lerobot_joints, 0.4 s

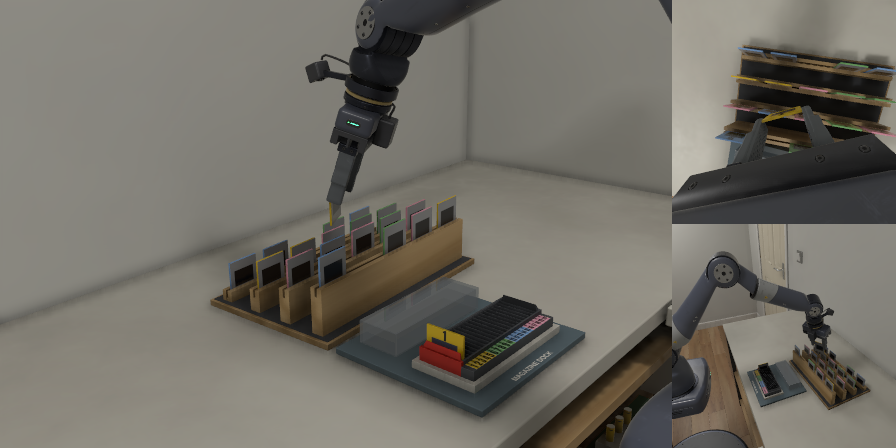R joints 2 50 63 13 54 -45, 672 26 162, 25 18 -95, 60 -80 0, 49. Torso joints 540. Base. Camera -107 641 458, 75 -58 -33, -62 -78 -3
{"j1.pos": 1.5, "j2.pos": 49.6, "j3.pos": 63.2, "j4.pos": 13.5, "j5.pos": 53.5, "j6.pos": -45.1, "grip.pos": 45, "t1.pos": 539.6, "forward.pos": 0.0, "left.pos": 0.0, "turn_left.pos": 0.0}

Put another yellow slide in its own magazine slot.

{"j1.pos": 2.1, "j2.pos": 41.9, "j3.pos": 76.5, "j4.pos": 18.8, "j5.pos": 52.7, "j6.pos": -65.9, "grip.pos": 41, "t1.pos": 539.6, "forward.pos": 0.0, "left.pos": 0.0, "turn_left.pos": 0.0}
